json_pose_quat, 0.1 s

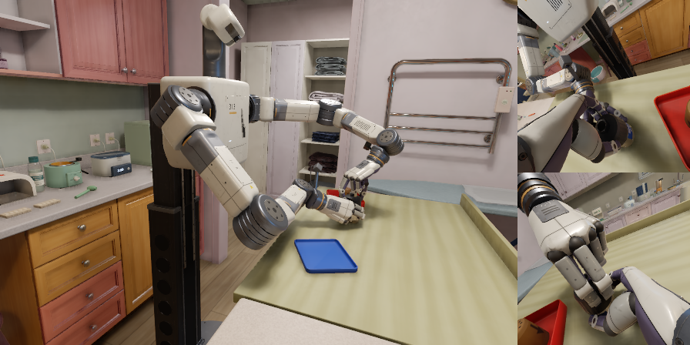R 490 176 913, 31 81 -50, 94 -35 1, 48, tips 18 13 125, 23 77 125, 6 76 125, -10 42 56, -22 42 51. L 491 178 964, 0 0 -100, 84 54 0, 47, tips 23 -15 124, 23 -79 125, 5 -76 125, -10 -43 55, -22 -42 51. Base. Camera 526 -860 1281, -34 91 -23, 93 35 3
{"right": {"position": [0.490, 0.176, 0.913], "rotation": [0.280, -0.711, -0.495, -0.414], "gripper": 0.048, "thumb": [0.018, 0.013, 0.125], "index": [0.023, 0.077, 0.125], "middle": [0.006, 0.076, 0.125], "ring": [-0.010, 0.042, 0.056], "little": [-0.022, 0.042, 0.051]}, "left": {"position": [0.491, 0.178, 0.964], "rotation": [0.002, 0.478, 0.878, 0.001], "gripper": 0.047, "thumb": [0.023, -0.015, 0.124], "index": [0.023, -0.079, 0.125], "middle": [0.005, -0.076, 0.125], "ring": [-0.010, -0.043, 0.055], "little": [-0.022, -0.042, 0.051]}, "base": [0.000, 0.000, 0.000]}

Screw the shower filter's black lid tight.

{"right": {"position": [0.491, 0.176, 0.912], "rotation": [0.285, -0.709, -0.499, -0.409], "gripper": 0.034, "thumb": [0.018, 0.061, 0.107], "index": [0.022, 0.051, 0.118], "middle": [0.005, 0.057, 0.119], "little": [-0.021, 0.041, 0.051]}, "left": {"position": [0.491, 0.179, 0.963], "rotation": [0.001, 0.509, 0.861, 0.001], "gripper": 0.033, "thumb": [0.015, -0.061, 0.107], "index": [0.022, -0.054, 0.119], "middle": [0.006, -0.054, 0.117], "ring": [-0.010, -0.043, 0.056], "little": [-0.021, -0.041, 0.051]}}
